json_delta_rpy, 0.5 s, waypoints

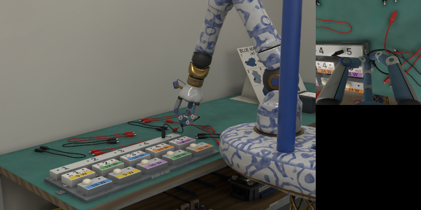R 454 27 81, 23 15 -96, -51 -83 -25, 3, tips 0 -5 143, 12 4 145, -10 3 145. Base. Camera -785 1353 599, 70 -67 -24, -70 -72 -2

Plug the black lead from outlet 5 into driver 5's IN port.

{"arm": {"position": {"x": -60.7, "y": 64.4, "z": 28.4}, "rotation": {"roll": -29.4, "pitch": 19.9, "yaw": 23.1}, "grip": 0.07, "thumb": {"thumb_x": 0.0, "thumb_y": 13.6, "thumb_z": -8.6}, "index": {"index_x": -24.5, "index_y": -10.8, "index_z": -17.0}, "middle": {"middle_x": 23.6, "middle_y": -11.2, "middle_z": -17.3}}, "base": {"forward": 0.0, "left": -0.2, "turn_left": 0.0}}
